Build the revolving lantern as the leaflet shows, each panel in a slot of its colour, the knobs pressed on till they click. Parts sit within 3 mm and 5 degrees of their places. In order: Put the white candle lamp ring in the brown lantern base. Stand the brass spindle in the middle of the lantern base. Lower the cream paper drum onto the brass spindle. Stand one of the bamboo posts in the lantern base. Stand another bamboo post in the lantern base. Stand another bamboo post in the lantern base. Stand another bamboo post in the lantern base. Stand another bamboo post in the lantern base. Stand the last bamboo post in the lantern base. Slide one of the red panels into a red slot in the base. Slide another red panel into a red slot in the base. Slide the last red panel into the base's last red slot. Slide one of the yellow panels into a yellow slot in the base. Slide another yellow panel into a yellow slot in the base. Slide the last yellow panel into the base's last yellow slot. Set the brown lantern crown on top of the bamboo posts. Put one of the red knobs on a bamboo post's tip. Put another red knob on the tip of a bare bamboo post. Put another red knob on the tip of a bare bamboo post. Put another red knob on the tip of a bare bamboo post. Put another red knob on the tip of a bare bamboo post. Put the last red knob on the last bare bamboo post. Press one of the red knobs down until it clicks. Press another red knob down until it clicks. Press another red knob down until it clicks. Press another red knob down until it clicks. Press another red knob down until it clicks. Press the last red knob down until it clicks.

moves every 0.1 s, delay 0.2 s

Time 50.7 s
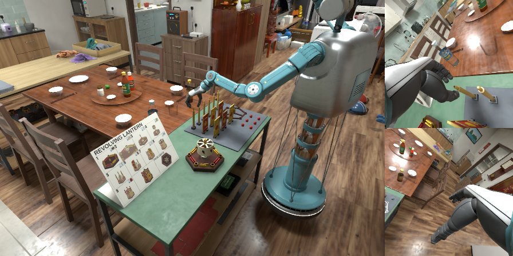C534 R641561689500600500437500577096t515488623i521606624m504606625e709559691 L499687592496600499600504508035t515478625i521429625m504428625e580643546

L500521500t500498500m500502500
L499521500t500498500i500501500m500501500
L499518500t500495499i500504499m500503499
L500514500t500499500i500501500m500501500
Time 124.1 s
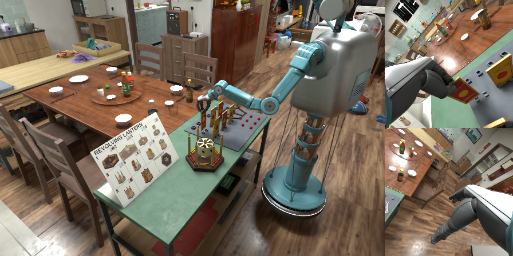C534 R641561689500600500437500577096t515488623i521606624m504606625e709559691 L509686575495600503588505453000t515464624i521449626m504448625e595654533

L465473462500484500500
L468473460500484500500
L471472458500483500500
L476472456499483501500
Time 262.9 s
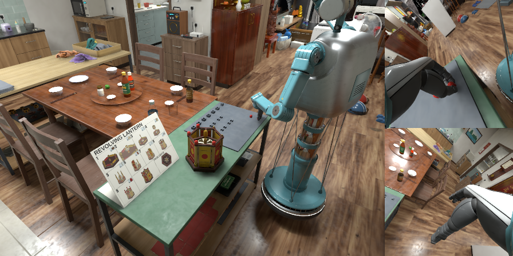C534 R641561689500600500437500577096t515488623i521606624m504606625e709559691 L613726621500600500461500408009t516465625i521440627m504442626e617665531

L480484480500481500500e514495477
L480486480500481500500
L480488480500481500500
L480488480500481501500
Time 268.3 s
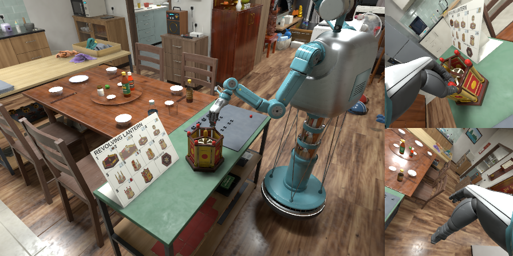C534 R641561689500600500437500577096t515488623i521606624m504606625e709559691 L526681532493600497558506581009t516465625i521440627m504442626e610664541

L500505500e502501497
L500506500e502501497
L500507500e503501498
L500507500
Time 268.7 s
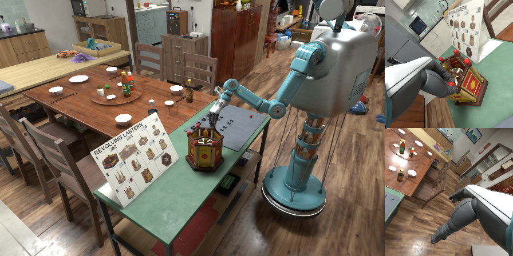C534 R641561689500600500437500577096t515488623i521606624m504606625e709559691 L526683532493600497558506581009t516465625i521440627m504442626e611665540

L500507500
hold
hold
L500500500
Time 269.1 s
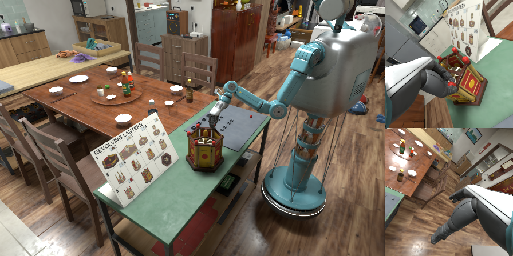C534 R641561689500600500437500577096t515488623i521606624m504606625e709559691 L526686532493600497558506581009t516465625i521440627m504442626e612665540

hold
Lt498498499i500503499m501506497
Lt499499500i500501500m500502499
L500501500t500499500i500499500m500499500
Lt500499500i500498500m500498500
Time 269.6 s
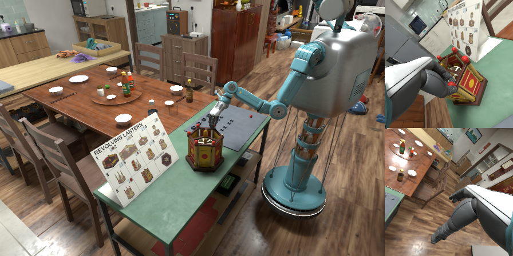C534 R641561689500600500437500577096t515488623i521606624m504606625e709559691 L526686532493600497558506581010t516467625i521441627m504442626e612665540

Lt500501500i500497500m500498500
Lt500502500i500497500m500498500
Lt500505499i499493499m500494500
Lt500510499i500491499m500490500
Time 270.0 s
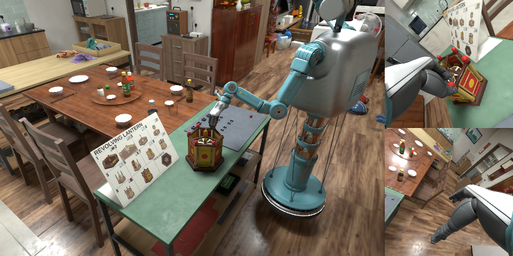C534 R641561689500600500437500577096t515488623i521606624m504606625e709559691 L526686532493600498558506581014t516468625i521438627m504440626e612665540

Lt499511499i500490499m500489499
Lt499507500i500494500
Li500498500
hold
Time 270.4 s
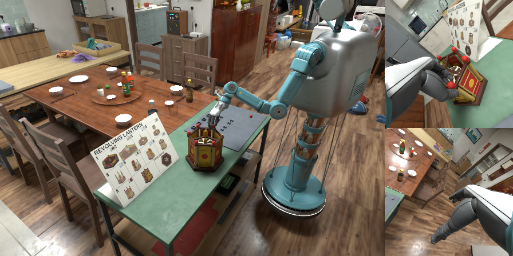C534 R641561689500600500437500577096t515488623i521606624m504606625e709559691 L526686532493600498558506581036t515479624i521427626m504428625e612665540

hold
hold
L500486501
L503474504500501500500
L513473516500506500500
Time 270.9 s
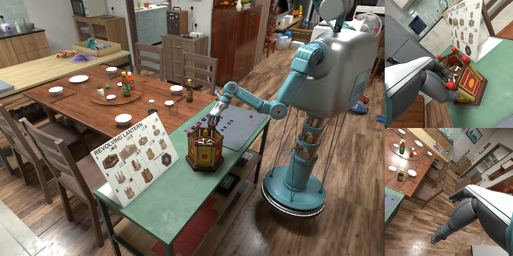C534 R641561689500600500437500577096t515488623i521606624m504606625e709559691 L526682532493600498558506581037t515479625i521427626m504427625e611665540

L524480529500512499500
L531494538500516499500
L534507542499517499500e528509499
L534515542499517498500
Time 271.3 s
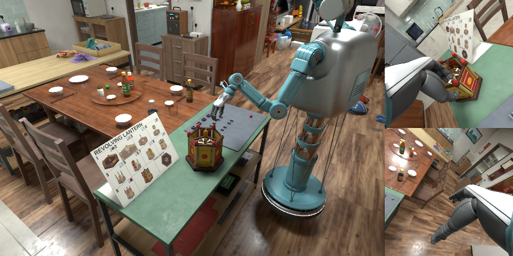C534 R641561689500600500437500577096t515488623i521606624m504606625e709559691 L536677545493600499572506569037t515479625i521427626m504427625e615667541

L533518541500517498500
L533520541500517499500e526503487
L533521541500517499500e517499476
L533521540500517498500e512497478
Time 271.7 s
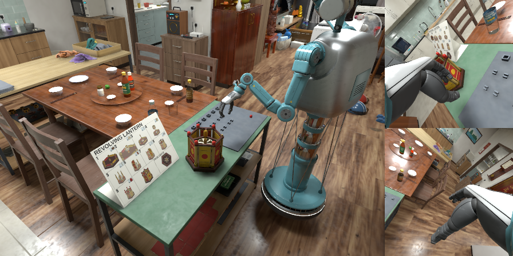C534 R641561689500600500437500577096t515488623i521606624m504606625e709559691 L550684563494600499587506549037t515479625i521427626m504427625e627669539

L533521540501517498500e514499489
L533521541501517498500e514500496
L533521542500517499500e508500495
L532521541500517499500e502499495
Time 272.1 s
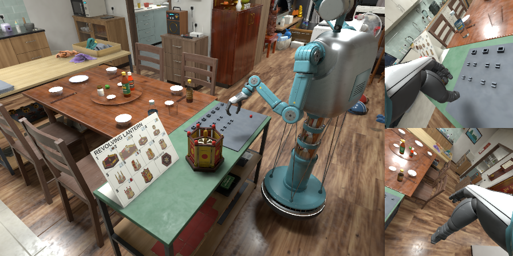C534 R641561689500600500437500577096t515488623i521606624m504606625e709559691 L562692579496600500596504529037t515479625i521427626m504427625e633669533

L532521540500517498500e503500500
L532520540500517498500e505502505
L533520541500517499500e504502507
L533520541501517499500e496502507
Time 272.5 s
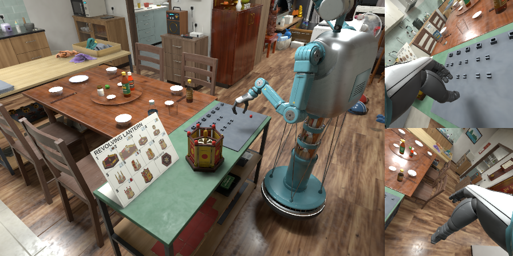C534 R641561689500600500437500577096t515488623i521606624m504606625e709559691 L576701597497600500600503504037t515479625i521427626m504427625e635669534

L532520540501517499500e492502508
L532522540500517498500e495502513
L532522540500517498500e497502517
L531523539500516499500e490502517
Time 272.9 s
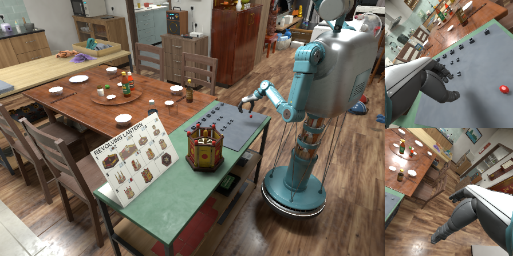C534 R641561689500600500437500577096t515488623i521606624m504606625e709559691 L589710614498600500598501479037t515479625i521427626m504427625e633670538

L528525535500515499500e489502517
L520523525500511499500e494501513
L512518515501506499500e494500508
L505510506e494499503
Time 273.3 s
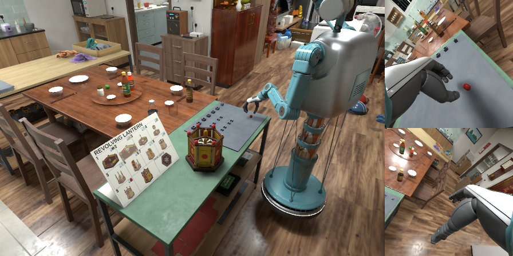C534 R641561689500600500437500577096t515488623i521606624m504606625e709559691 L601720629499600499591500459037t515479625i521427626m504427625e630671546

hold
hold
L500500500
hold
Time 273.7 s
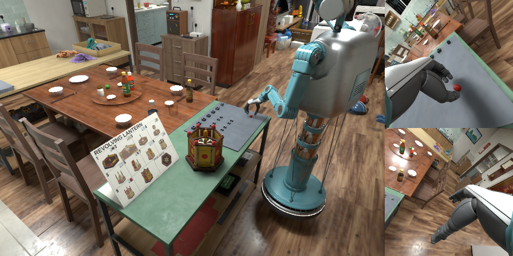C534 R641561689500600500437500577096t515488623i521606624m504606625e709559691 L602722631500600500591500458037t515479625i521427626m504427625e629670546

hold
L501507500t500498500i500502500
L501514500500501500500t500493499i500505499m500501500
L501515500t500497500i500503500
L500512500t500496499i500503499
L500507500t500492499i500506499m501503500
